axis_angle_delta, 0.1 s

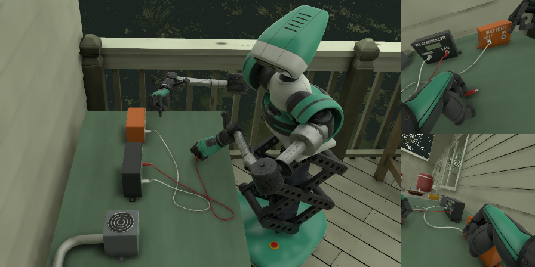R 513 -329 816, 24 70 -67, 69 37 63, 0, tips 21 44 80, 17 46 124, 6 44 75, -10 40 66, -22 38 60. L 398 -85 749, -3 -38 -92, -99 10 -2, 10, tips 17 -29 106, 17 -65 108, 6 -43 74, -10 -41 66, -21 -39 60. Base. Camera 946 1201 1933, -30 -73 -61, -94 35 5

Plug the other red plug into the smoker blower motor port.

right position: 0.0 0.0 0.0; thumb: 0.0 0.0 0.0; index: 0.0 0.1 0.1; middle: 0.0 0.0 0.0; ring: 0.0 0.0 0.0; little: 0.0 0.0 0.1
left position: -0.1 0.0 -0.2; rotation: 0.00 -0.29 -0.96 0.9; thumb: 0.0 0.1 0.0; index: 0.0 0.0 0.0; middle: 0.0 0.0 -0.1; ring: 0.0 0.0 0.0; little: 0.0 0.0 -0.1
base: 0.0 0.0 0.0
